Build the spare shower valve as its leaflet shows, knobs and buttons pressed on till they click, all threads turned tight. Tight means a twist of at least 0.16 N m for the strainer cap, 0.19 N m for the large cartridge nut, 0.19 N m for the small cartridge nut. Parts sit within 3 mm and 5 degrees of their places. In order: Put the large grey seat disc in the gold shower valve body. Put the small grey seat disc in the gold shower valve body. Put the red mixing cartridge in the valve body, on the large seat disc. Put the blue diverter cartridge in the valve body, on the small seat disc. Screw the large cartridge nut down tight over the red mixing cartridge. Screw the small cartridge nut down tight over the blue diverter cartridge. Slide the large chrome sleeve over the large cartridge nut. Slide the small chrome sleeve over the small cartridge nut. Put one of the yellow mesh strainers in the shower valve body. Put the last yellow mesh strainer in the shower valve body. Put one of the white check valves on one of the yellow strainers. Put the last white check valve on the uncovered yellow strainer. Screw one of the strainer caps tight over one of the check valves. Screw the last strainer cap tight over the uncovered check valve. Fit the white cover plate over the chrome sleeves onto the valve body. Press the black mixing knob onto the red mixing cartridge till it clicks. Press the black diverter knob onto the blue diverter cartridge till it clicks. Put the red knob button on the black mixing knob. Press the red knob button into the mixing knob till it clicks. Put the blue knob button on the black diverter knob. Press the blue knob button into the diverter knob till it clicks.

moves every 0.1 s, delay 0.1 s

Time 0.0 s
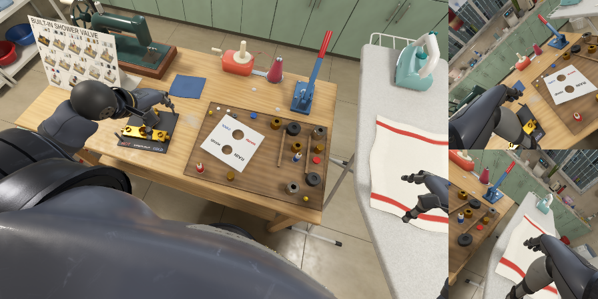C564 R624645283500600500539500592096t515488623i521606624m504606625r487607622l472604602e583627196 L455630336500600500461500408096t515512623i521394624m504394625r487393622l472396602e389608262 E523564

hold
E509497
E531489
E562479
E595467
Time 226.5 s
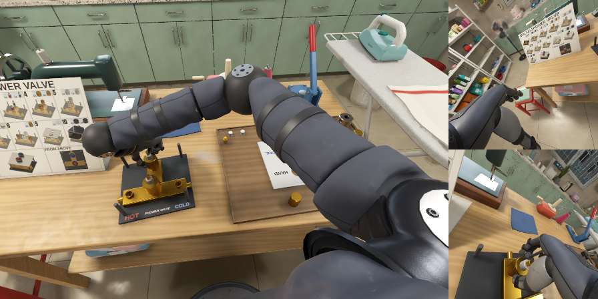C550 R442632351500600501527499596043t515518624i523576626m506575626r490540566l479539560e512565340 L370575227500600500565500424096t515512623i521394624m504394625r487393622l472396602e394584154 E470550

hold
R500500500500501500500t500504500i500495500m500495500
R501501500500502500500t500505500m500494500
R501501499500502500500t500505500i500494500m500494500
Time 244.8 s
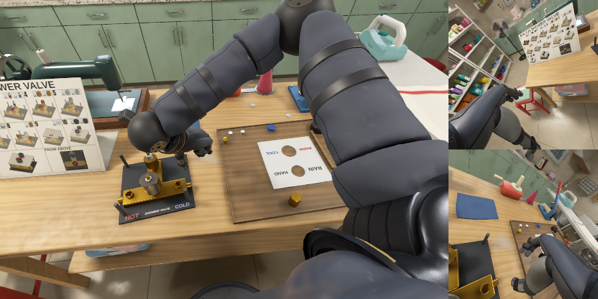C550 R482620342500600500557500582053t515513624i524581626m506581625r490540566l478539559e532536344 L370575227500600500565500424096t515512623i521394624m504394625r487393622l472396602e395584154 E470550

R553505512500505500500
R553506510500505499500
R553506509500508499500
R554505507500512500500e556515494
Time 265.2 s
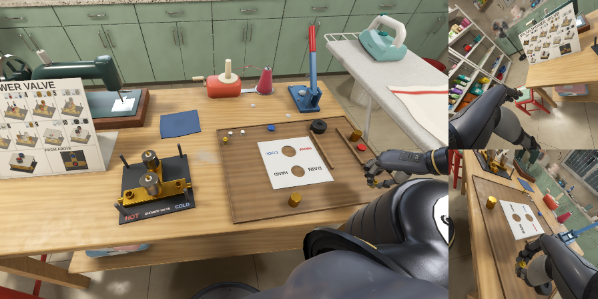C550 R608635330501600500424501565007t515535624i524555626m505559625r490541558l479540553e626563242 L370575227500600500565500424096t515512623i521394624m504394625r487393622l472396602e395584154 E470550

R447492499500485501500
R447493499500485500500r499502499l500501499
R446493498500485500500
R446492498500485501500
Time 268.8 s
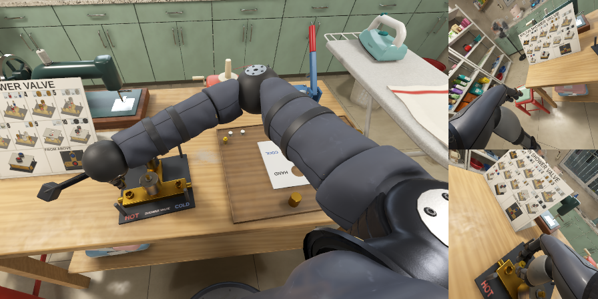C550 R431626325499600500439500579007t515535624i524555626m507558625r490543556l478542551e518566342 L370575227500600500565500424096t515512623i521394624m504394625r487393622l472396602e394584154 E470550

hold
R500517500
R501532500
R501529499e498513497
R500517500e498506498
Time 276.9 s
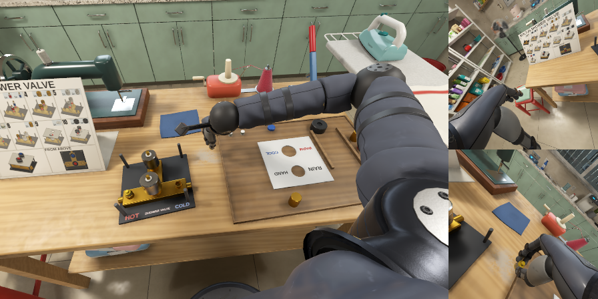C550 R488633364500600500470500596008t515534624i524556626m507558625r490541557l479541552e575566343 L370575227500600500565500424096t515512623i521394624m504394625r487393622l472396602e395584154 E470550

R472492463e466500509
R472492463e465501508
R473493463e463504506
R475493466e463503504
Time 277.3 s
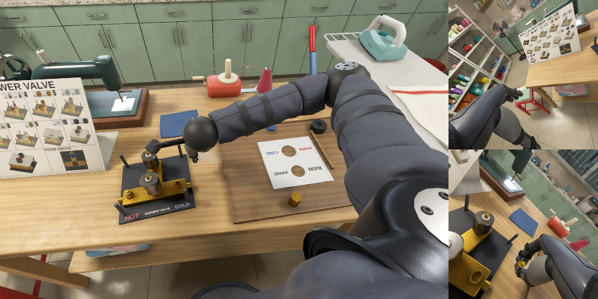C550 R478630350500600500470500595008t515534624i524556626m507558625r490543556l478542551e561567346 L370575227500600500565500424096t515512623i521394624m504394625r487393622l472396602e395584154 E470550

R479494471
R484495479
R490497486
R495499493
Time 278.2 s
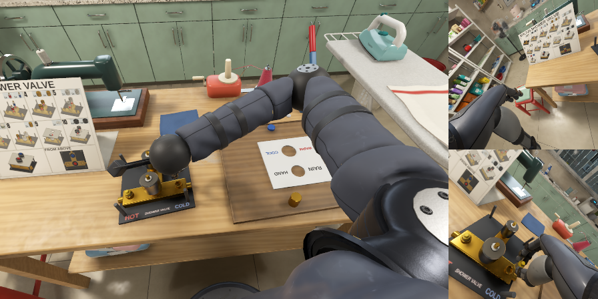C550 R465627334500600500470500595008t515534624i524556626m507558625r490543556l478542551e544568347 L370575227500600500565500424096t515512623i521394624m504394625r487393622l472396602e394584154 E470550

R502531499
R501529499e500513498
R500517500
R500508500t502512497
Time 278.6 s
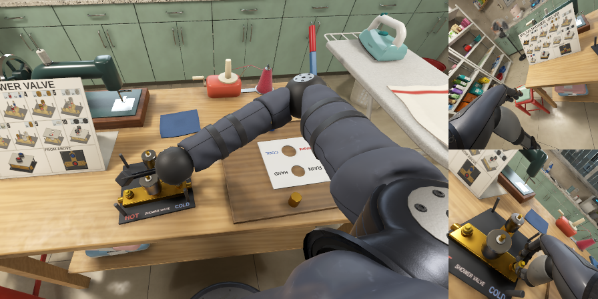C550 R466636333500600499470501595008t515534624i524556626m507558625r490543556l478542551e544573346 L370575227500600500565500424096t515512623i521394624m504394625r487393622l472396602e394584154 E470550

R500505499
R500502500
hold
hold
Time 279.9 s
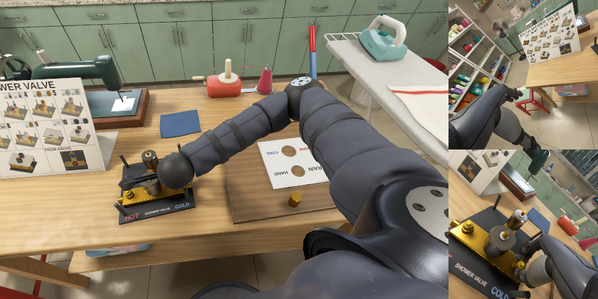C550 R466639333500600500470500595017t515530625i525561626m506563625r490543556l478542551e544575346 L370575227500600500565500424096t515512623i521394624m504394625r487393622l472396602e395584154 E470550

Rt500499500i499503500r500498506l501498506
Rr500499504
Rr500500504l500500503
R500498500t500499500i500502500m500502501r500500502l500500502
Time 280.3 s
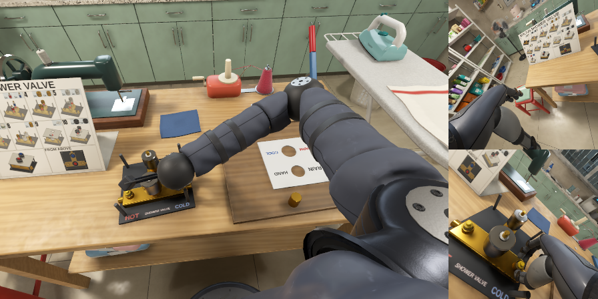C550 R466639333500600500470500595023t515528625i524566626m506566625r490541562l479539557e544575346 L370575227500600500565500424096t515512623i521394624m504394625r487393622l472396602e395584154 E470550

R501489500r500500502l500500502
R501479500500499500500m500501500r500500502
R501474501500494500500r500500502
R503474504500488500500r500499501e515479503
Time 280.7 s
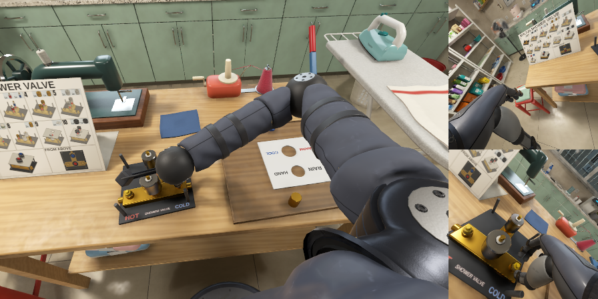C550 R466633333500600500469500595026t515527625i524567626m506567626r490541565l478539559e545573346 L370575227500600500565500424096t515512623i521394624m504394625r487393622l472396602e395584154 E470550

R513482519500486500500e536479502
R525493536500486500500e553484497
R531503544500486500500
R532509545500486500500
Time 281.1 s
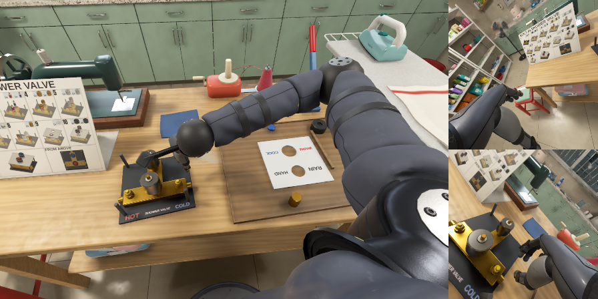C550 R471627341500600500452500588026t515527625i524567626m506567625r490540566l479539559e559565347 L370575227500600500565500424096t515512623i521394624m504394625r487393622l472396602e395584154 E470550

R531511545500486500500
R531512545500486500500e539493486
R531512545500486501500
R530512544500486501500
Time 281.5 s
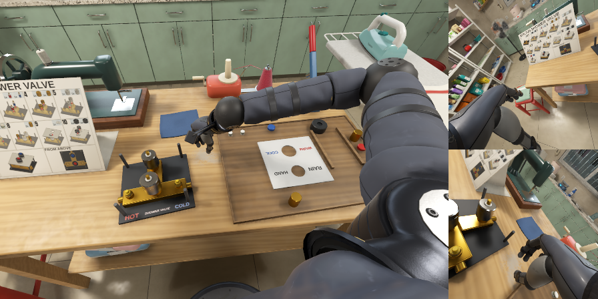C550 R485631361501600500434501575026t515527625i524567626m506567625r490540566l479539559e579562341 L370575227500600500565500424096t515512623i521394624m504394625r487393622l472396602e394584154 E470550

R531513544500486500500
R530512544500486500500
R527511540501488500500
R523509534501489500500
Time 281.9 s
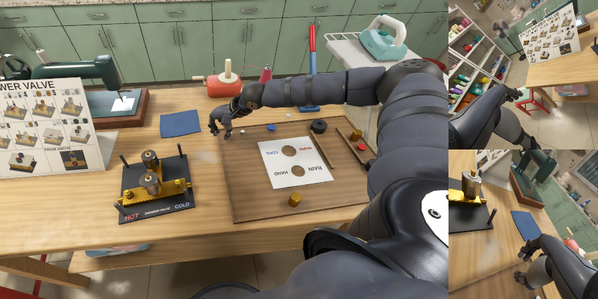C550 R499637383500600499419501558026t515527625i524567626m506567625r490540566l479539559e587561338 L370575227500600500565500424096t515512623i521394624m504394625r487393622l472396602e394584154 E470550

R518507525500490500500
R511504517500491501500
R505502508501494500500
R501500502501498500500
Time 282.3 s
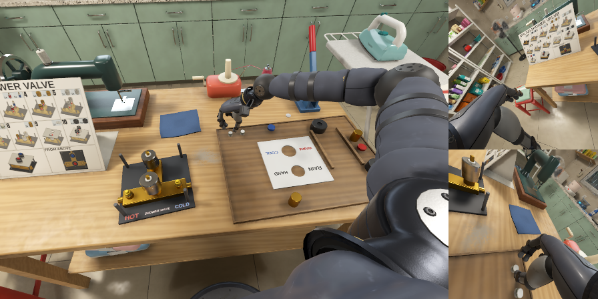C550 R506640392500600500412500547026t515527625i524567626m506567625r490540566l479539559e587563337 L370575227500600500565500424096t515512623i521394624m504394625r487393622l472396602e394584154 E470550

hold
hold
hold
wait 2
R501506499e497499502
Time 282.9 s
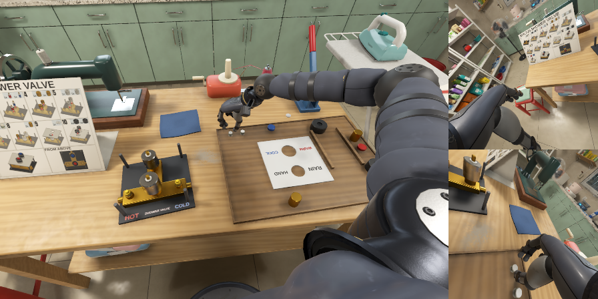C550 R506640393500600500411500546026t515527625i524567626m506567625r490540566l479539559e587563337 L370575227500600500565500424096t515512623i521394624m504394625r487393622l472396602e394584154 E470550

R502511499
R501511500
R500510500
R500508500
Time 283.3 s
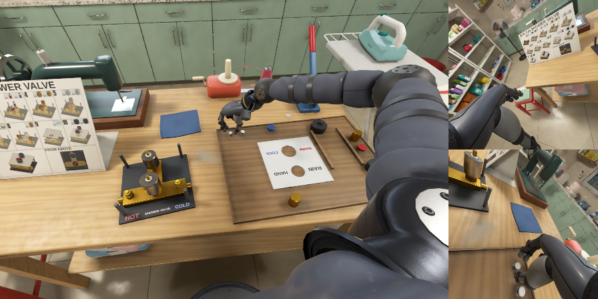C550 R507644393500600500411500546026t515527625i524567626m506567625r490540566l479539559e586564338 L370575227500600500565500424096t515512623i521394624m504394625r487393622l472396602e395584154 E470550

R500507500
hold
hold
hold
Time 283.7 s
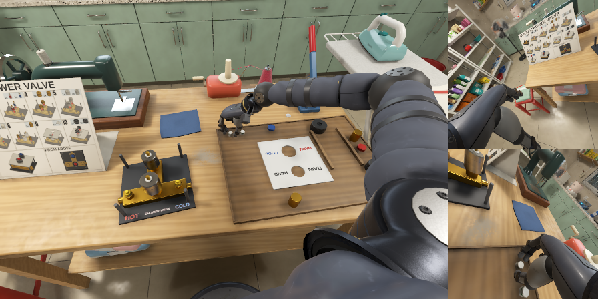C550 R507647393500600500411500546026t515527625i524567626m506567625r490540566l479539559e586565338 L370575227500600500565500424096t515512623i521394624m504394625r487393622l472396602e395584154 E470550

R500501499t500506500i500494500m500495500
hold
R500501500t500506500i500494500m500495500
Rt500506500i500494500m500495500
Rt500505500i500494500m500495500
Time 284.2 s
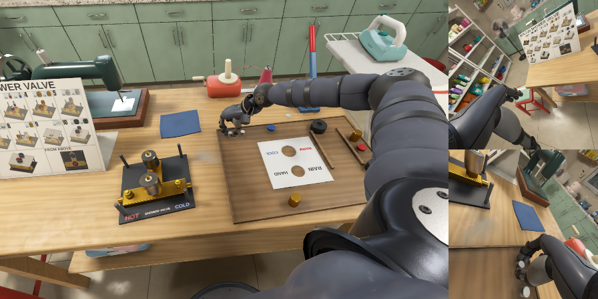C550 R507647392500600500411500546016t515532625i524562626m506563625r490540566l479539559e585566338 L370575227500600500565500424096t515512623i521394624m504394625r487393622l472396602e395584154 E470550

Ri500493500m500495500
Rt500504498i499497499m500499499
Rt501509497i499496498m500497498r500500499l500500499
Rt502514495i499495497m500496497r500500497l501500497
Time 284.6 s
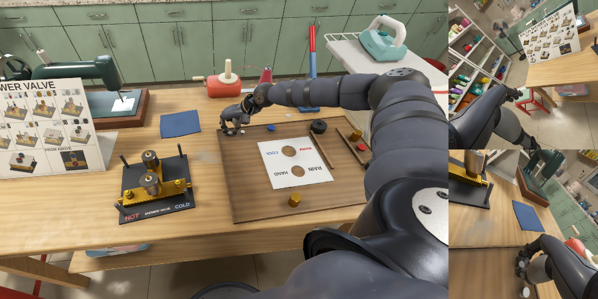C550 R507647392500600500411500546010t515534625i524557627m506559626r490540566l479539559e585566338 L370575227500600500565500424096t515512623i521394624m504394625r487393622l472396602e395584154 E470550

Rm500495498
Ri498494498r500500497l501501497
Rr500500497
R500499500r500500497l500500498
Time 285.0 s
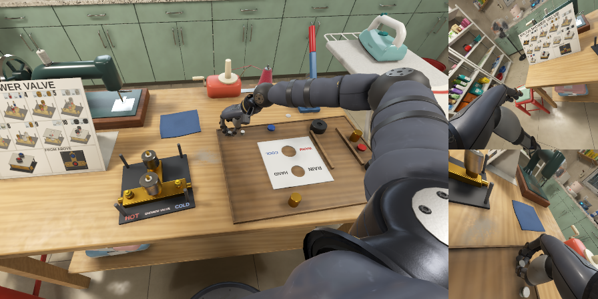C550 R507647392500600500411500546008t515536624i524558626m507559625r490540563l479540556e585566338 L370575227500600500565500424096t515512623i521394624m504394625r487393622l472396602e395584154 E470550

R500493499t501511497r500500497l500500498
R497486497
R486478488m499494497r500501497l500501498
R473473476
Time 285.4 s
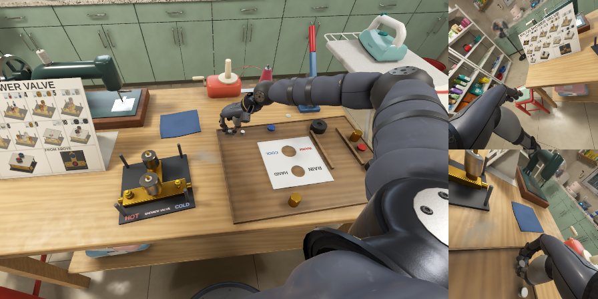C550 R506644392500600500411499546008t515536624i524558626m507559625r490540559l479540554e586564338 L370575227500600500565500424096t515512623i521394624m504394625r487393622l472396602e395584154 E470550

R465474469e491485506
R462478467m500495498r499501499l500501499
R461480466
R462481466
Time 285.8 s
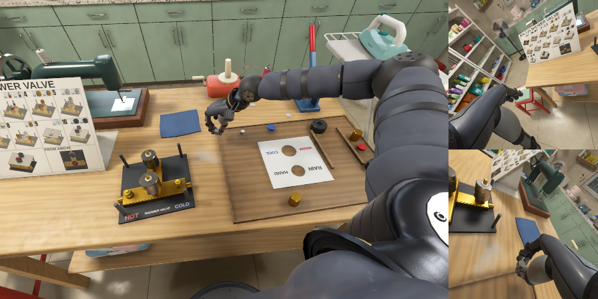C550 R494634382500600501411499546008t515536624i524558626m506559625r490541557l479541552e583558340 L370575227500600500565500424096t515512623i521394624m504394625r487393622l472396602e394584154 E470550

R462481465499500500500r500502499l500500499
R461482465e474492510
R460483465e471491510
R460483465
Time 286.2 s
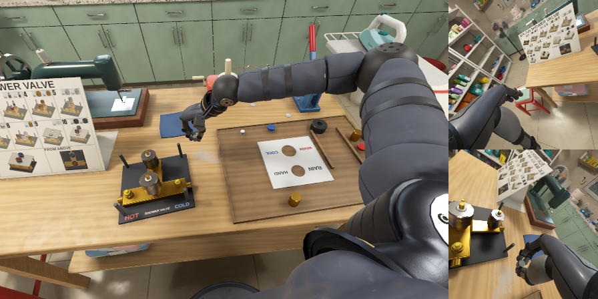C550 R478626367500600500411500546008t515536624i524558626m506559625r490542556l478542551e574555343 L370575227500600500565500424096t515512623i521394624m504394625r487393622l472396602e394584154 E470550

R461484465
R461485465
R460491464e458495506
R460499464e453498503 Le500501501
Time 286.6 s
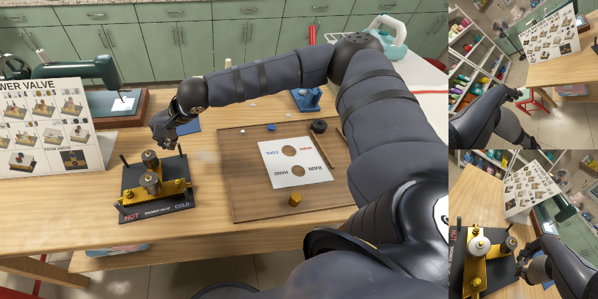C550 R460619351500600500411500546008t515536624i524558626m506559625r490543556l478542551e559553347 L370575227500600500565500424096t515512623i521394624m504394625r487393622l472396602e394584154 E470550

R460506464e450504500
R461512465
R464513470t500511496
R471516475
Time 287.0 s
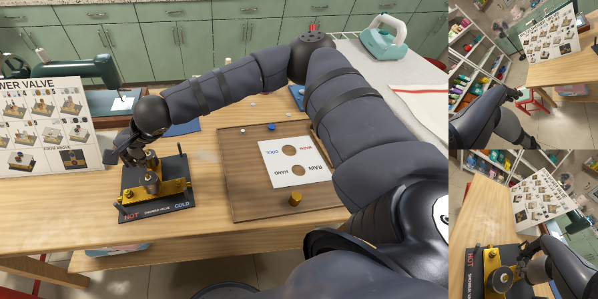C550 R441619334500600500411500546008t515536624i524558626m506559625r490543556l478542551e538554348 L370574227500600500565500424096t515512623i521394624m504394625r487393622l472396602e394584154 E470550

R480515481
R488511488
R495506495
R499502499
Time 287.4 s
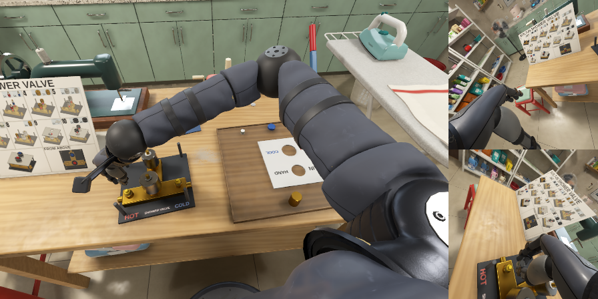C550 R431625326500600500411500546008t515536624i524558626m506559625r490543556l478542551e526559345 L370574227500600500565500424096t515512623i521394624m504394625r487393622l472396602e394584154 E470550

hold
hold
R500500500
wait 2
R501512499
R502524498
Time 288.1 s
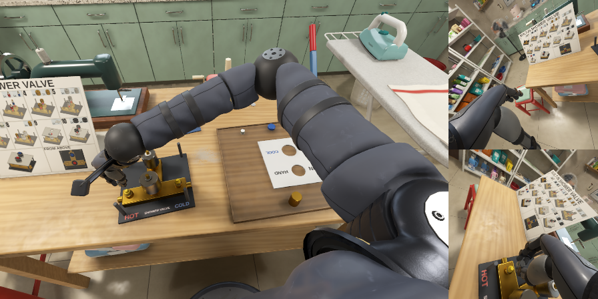C550 R431626325500600500411500546008t515536624i524558626m506559625r490543556l478542551e526560345 L370574227500600500565500424096t515512623i521394624m504394625r487393622l472396602e394584154 E470550

R502521498
R500510499
R500505500
R500504500
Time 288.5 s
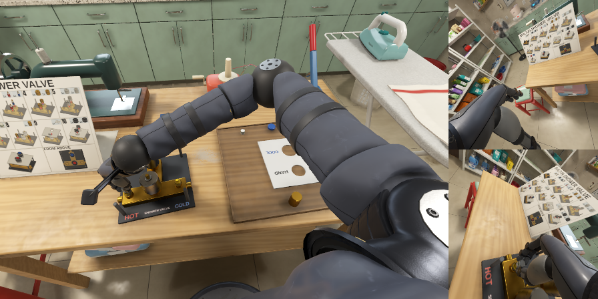C550 R431633324500600500411500546008t515536624i524558626m506559625r490543556l478542551e525565345 L370574227500600500565500424096t515512623i521394624m504394625r487393622l472396602e394584154 E470550

R501503500
hold
hold
hold
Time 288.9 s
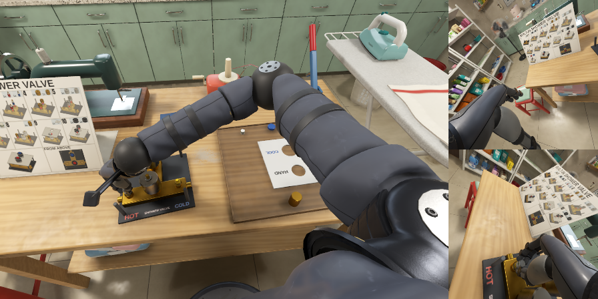C550 R431635324500600500411500546008t515536624i524558626m506559625r490543556l478542551e525566345 L370574227500600500565500424096t515512623i521394624m504394625r487393622l472396602e394584154 E470550

R500500500t500505499i499496499m500497499
R500501500t499500500i500499500m500499500
Rt500499500i500502500m500502500
Rt500498500i500503500m500503500
Rt500497500i500504500m500504500
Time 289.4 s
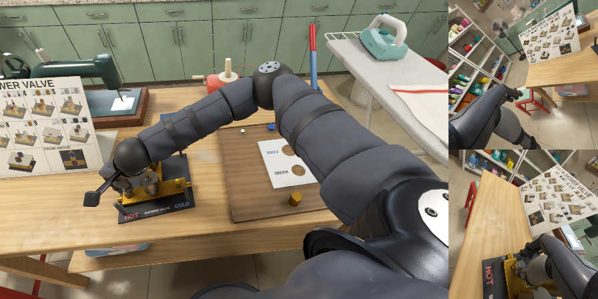C550 R431635324500600500411500546011t514534625i524559626m506560625r490543556l478542551e525566345 L370574227500600500565500424096t515512623i521394624m504394625r487393622l472396602e394584154 E470550

Rt500494500i500507500m500506500r500499502l500499501
Ri500505500m500503500r500497503l501497503
Rr500499505l501498505
Rr500499503
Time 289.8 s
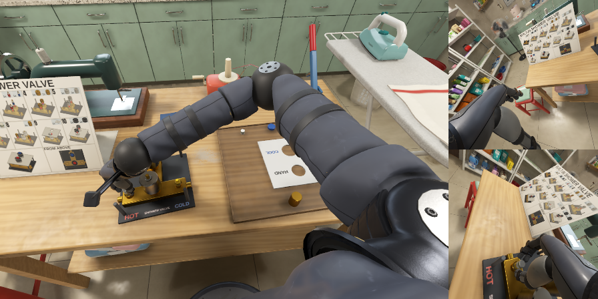C550 R431635324500600500411500546022t514529625i524566626m506566625r490541558l478539553e525566345 L370574227500600500565500424096t515512623i521394624m504394625r487393622l472396602e394584154 E470550

Ri500500499r500500502l500500502
R500498500t501498500i500501499m500502500r500500502l500501503
R500489500r500500502
R500479500r500500502e499483501
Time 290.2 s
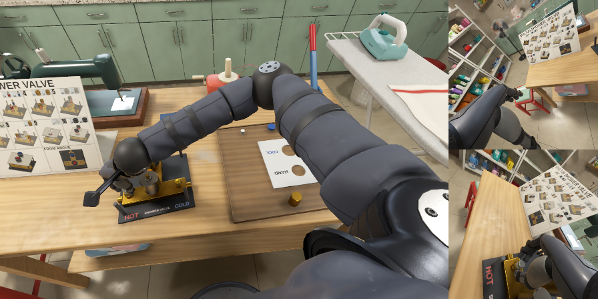C550 R431634324500600499411500546024t515527625i524566625m506566625r490541562l478540557e525566345 L370574227500600500565500424096t515512623i521394624m504394625r487393622l472396602e394584154 E470550

R500479500r500500502l500500501e500485501
R502483502r500500502e502488501
R513477510r500500502e516484505
R525470520l501499501
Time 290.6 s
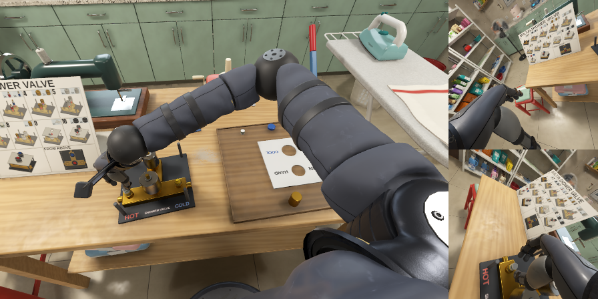C550 R432626325500600500411500546026t515526624i524567625m506567625r490541565l478540558e526560345 L370574227500600500565500424096t515512623i521394624m504394625r487393622l472396602e394584154 E470550

R534476527r500499501
R539489531
R541498533
R542502534e547496498
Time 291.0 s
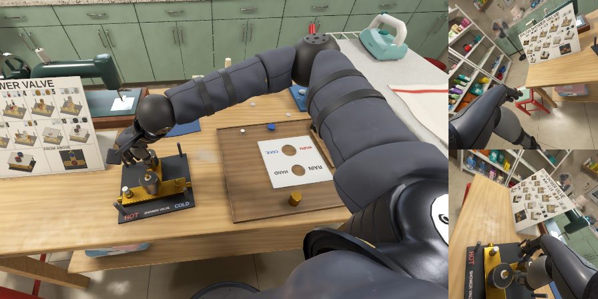C550 R445617335499600500411500546026t515526624i524567625m506567625r490540566l479539559e543554348 L370574227500600500565500424096t515512623i521394624m504394625r487393622l472396602e394584154 E470550

R542506534 Le500500500
R541508533
R541511533
R541515533
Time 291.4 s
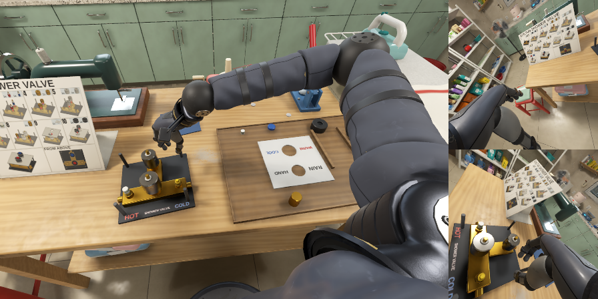C550 R465620352499600500411500546026t515526624i524567625m506567625r490540566l479539559e564553346 L370574227500600500565500424096t515512623i521394624m504394625r487393622l472396602e394584155 E470550

R541515533
R540515532
R540514532
R540514532e524502489
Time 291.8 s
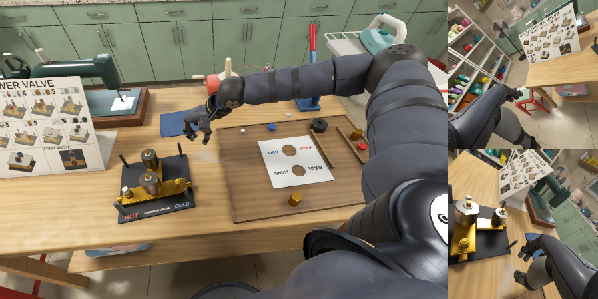C550 R483626366500600500411500546026t515526624i524567625m506567625r490540566l479539559e579556341 L370574227500600500565500424096t515512623i521394624m504394625r487393622l472396602e394584154 E470550

R541515532e521501490
R541515533
R540514533
R539514532
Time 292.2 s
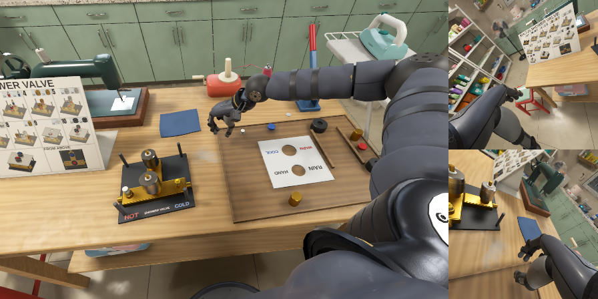C550 R501633380500600499411500546026t515526624i524567625m506567625r490540566l479539559e589558337 L370574227500600500565500424096t515512623i521394624m504394625r487393622l472396602e394584154 E470550

R536513529
R531511525
R523508518
R516505512
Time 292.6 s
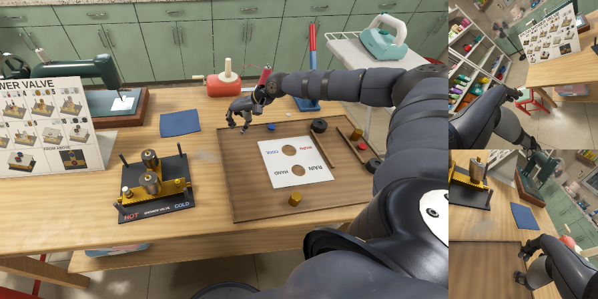C550 R514638391499600499411500546026t515526624i524567625m506567625r490540566l479539559e593561334 L370574227500600500565500424096t515512623i521394624m504394625r487393622l472396602e394584154 E470550

R508503506
hold
R500500500
hold
hold
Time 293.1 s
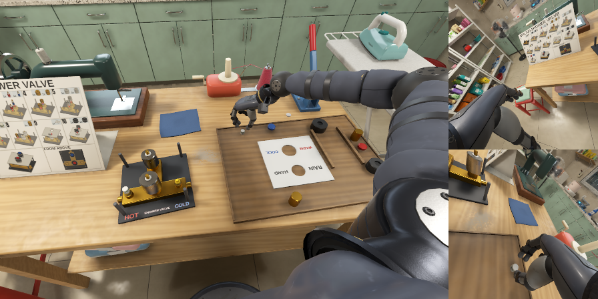C550 R518639394500600500411500546026t515526624i524567625m506567625r490540566l479539559e594563333 L370574227500600500565500424096t515512623i521394624m504394625r487393622l472396602e394584154 E470550

R500505500
R500510499
R500512499e497500502
R500510500
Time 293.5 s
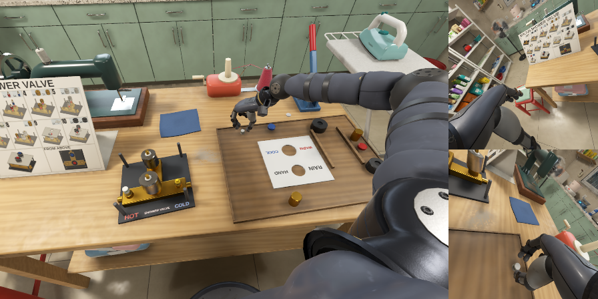C550 R518641394500600500411500546026t515526624i524567625m506567625r490540566l479539559e593563334 L370574227500600500565500424096t515512623i521394624m504394625r487393622l472396602e394584154 E470550

R500507501
R500506500
R500504500
hold
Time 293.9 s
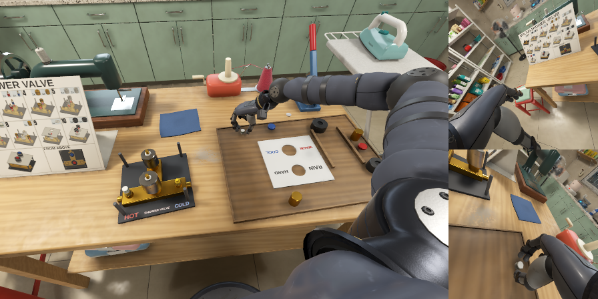C550 R518645394500600500411500546026t515526624i524567625m506567625r490540566l479539559e592563334 L370574227500600500565500424096t515512623i521394624m504394625r487393622l472396602e394583154 E470550

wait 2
R500500500t500505500i500496500m500495500
R500501500
Rt500505500i500496500m501495500
Rt500505500i500496500m501495500
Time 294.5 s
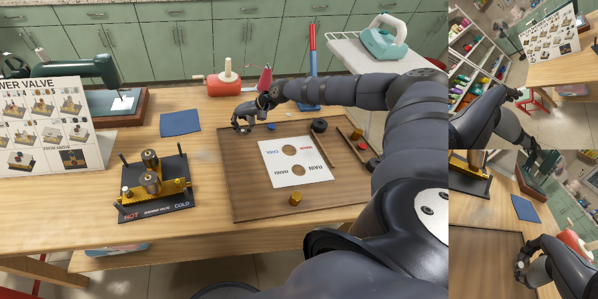C550 R518645394500600500411500546019t515530625i524564625m506564625r490540566l479539559e592564335 L370574227500600500565500424096t515512623i521394624m504394625r487393622l472396602e394583154 E470550

Rt500504500i500496500m500495500
Rt500505500i500496500m500495500
Rt499500500i500496500m500495500
Rt500504499i500499500m500499499
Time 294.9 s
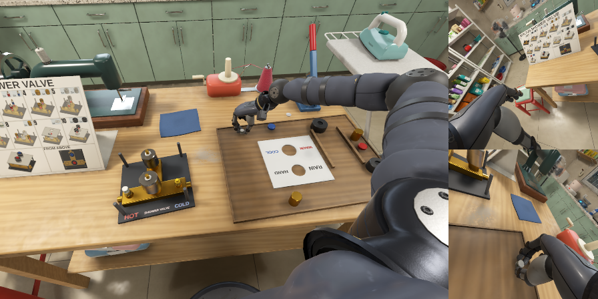C550 R518645394500600500411500546011t515534625i524560625m506559626r490540566l479539559e592564335 L370574227500600500565500424096t515512623i521394624m504394625r487393622l472396602e394583154 E470550

Rt500509497i499498499m499498498r500501498l500500499
Rt501514495i499497498m499496497r500500497l500500497
Rt501512496i499496498r500500497l501500497
Ri499494498m500494498r500500497
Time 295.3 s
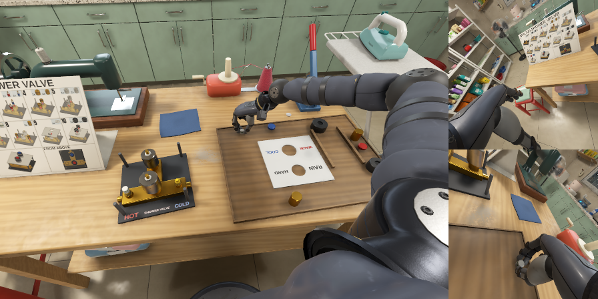C550 R518645394500600500411500546008t515536624i524560625m506558625r490540564l479539558e592564335 L370574227500600500565500424096t515512623i521394624m504394625r487393622l472396602e394583154 E470550

R500499500r500500497l501501498
R499493499r500500497l500500498
R497486496r500500497l500500498
R487481485r500501497l500500498
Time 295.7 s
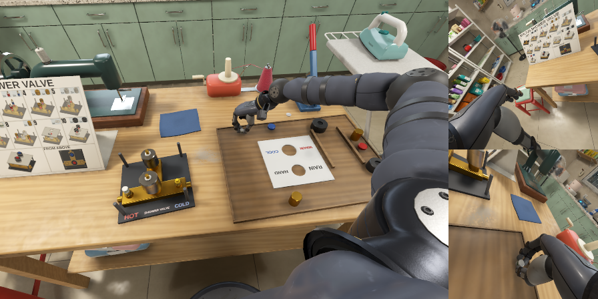C550 R518645394500600500411500546008t516536624i524560625m506558625r490540561l479540555e592563334 L370574227500600500565500424096t515512623i521394624m504394625r487393622l472396602e394583154 E470550

R475480472
R468484463r500501498l500501498
R466489461
R466491460e491494506
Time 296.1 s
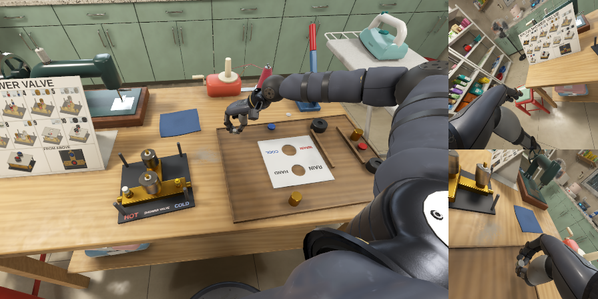C550 R509637384500600500411500546008t516536624i524560625m506558625r490541558l479540553e593560334 L370574227500600500565500424096t515512623i521394624m504394625r487393622l472396602e393583155 E470550

R465491460r499501499l500501499e489494507
R465491460
R465491460
R465491460
